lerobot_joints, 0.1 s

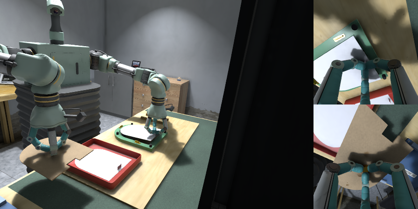R joints 111 52 -117 106 -108 92 -76, 477 -302 121, 0 0 -100, 14 -99 0, 12, tips 0 -15 132, 12 6 132, -12 6 133. L joints 78 23 -77 78 -142 117 22, 575 128 52, -1 1 -100, 99 14 0, 0, tips 0 8 132, 6 -5 131, -5 -5 132. Torso joints 334. Base. Camera 984 -554 443, -50 82 -30, 84 54 8
{"right_j1.pos": 111.4, "right_j2.pos": 52.1, "right_j3.pos": -116.8, "right_j4.pos": 105.9, "right_j5.pos": -107.8, "right_j6.pos": 92.5, "right_j7.pos": -75.8, "right_grip.pos": 9, "right_thumb_x.pos": 0.0, "right_thumb_y.pos": -14.5, "right_thumb_z.pos": 131.5, "right_index_x.pos": 12.2, "right_index_y.pos": 6.5, "right_index_z.pos": 132.3, "right_middle_x.pos": -12.3, "right_middle_y.pos": 6.3, "right_middle_z.pos": 133.0, "left_j1.pos": 77.9, "left_j2.pos": 23.0, "left_j3.pos": -77.3, "left_j4.pos": 78.0, "left_j5.pos": -142.2, "left_j6.pos": 117.5, "left_j7.pos": 21.8, "left_grip.pos": 0, "left_thumb_x.pos": 0.0, "left_thumb_y.pos": 7.9, "left_thumb_z.pos": 132.2, "left_index_x.pos": 5.5, "left_index_y.pos": -5.5, "left_index_z.pos": 131.3, "left_middle_x.pos": -5.4, "left_middle_y.pos": -5.4, "left_middle_z.pos": 131.6, "t1.pos": 334.2, "forward.pos": 0.0, "left.pos": 0.0, "turn_left.pos": 0.0}

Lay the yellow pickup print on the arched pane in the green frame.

{"right_j1.pos": 109.2, "right_j2.pos": 45.1, "right_j3.pos": -115.3, "right_j4.pos": 105.7, "right_j5.pos": -108.8, "right_j6.pos": 92.0, "right_j7.pos": -69.2, "right_grip.pos": 0, "right_thumb_x.pos": 0.0, "right_thumb_y.pos": -7.5, "right_thumb_z.pos": 126.5, "right_index_x.pos": -0.6, "right_index_y.pos": 2.3, "right_index_z.pos": 123.4, "right_middle_x.pos": 0.8, "right_middle_y.pos": -0.4, "right_middle_z.pos": 122.2, "left_j1.pos": 76.2, "left_j2.pos": 22.9, "left_j3.pos": -77.3, "left_j4.pos": 77.7, "left_j5.pos": -142.7, "left_j6.pos": 115.8, "left_j7.pos": 22.5, "left_grip.pos": 1, "left_thumb_x.pos": 0.0, "left_thumb_y.pos": -5.6, "left_thumb_z.pos": 121.8, "left_index_x.pos": -9.3, "left_index_y.pos": 5.2, "left_index_z.pos": 117.1, "left_middle_x.pos": 9.6, "left_middle_y.pos": 5.3, "left_middle_z.pos": 116.3, "t1.pos": 334.2, "forward.pos": 0.1, "left.pos": -0.1, "turn_left.pos": 0.0}
